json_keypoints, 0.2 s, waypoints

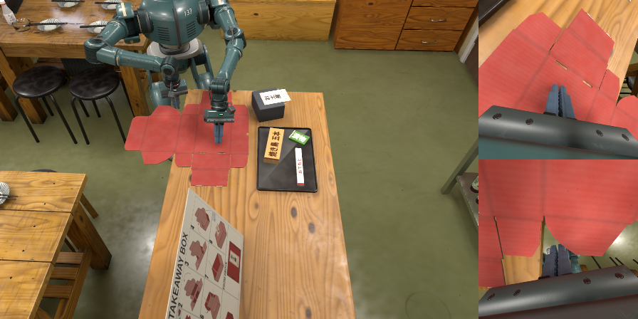R 466 -90 854, -1 -1 -100, 0 -100 1, 3. L 731 28 869, 51 -22 -83, -1 -97 25, 3. Base. Camera 1709 -183 1940, -61 19 -77, 30 96 0
{"right": {"points": [466.4, -89.8, 974.5, 465.7, -78.9, 854.4, 465.8, -102.1, 854.5]}, "left": {"points": [669.6, 53.8, 969.2, 730.9, 16.8, 872.2, 731.0, 39.0, 866.6]}, "base": [0.0, 0.0, 0.000]}

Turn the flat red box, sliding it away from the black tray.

{"right": {"points": [467.9, -118.4, 967.8, 467.2, -105.9, 847.7, 467.2, -132.5, 847.9]}, "left": {"points": [656.5, 47.9, 965.3, 712.5, 9.2, 865.5, 712.6, 35.0, 859.1]}, "base": [0.0, -0.2, 0.000]}
